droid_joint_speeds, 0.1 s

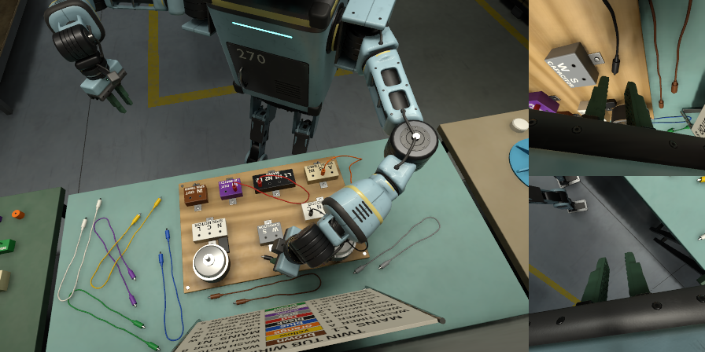R joints 115 73 -93 117 -75 91 -46, 379 -338 238, 0 15 -99, 100 1 0, 23. L joints 93 39 -94 68 108 -66 -62, 577 234 78, 4 -39 -92, 100 9 0, 23. Torso joints 502. Base. Camera 763 323 916, -42 -23 -88, -41 91 -5

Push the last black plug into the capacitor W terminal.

[0.00, -0.02, 0.00, 0.00, 0.00, 0.00, 0.02, 0.79, -0.01, 0.01, 0.01, -0.01, 0.01, 0.00, -0.02, 0.79, 0.000, 0.000, 0.000, 0.00]
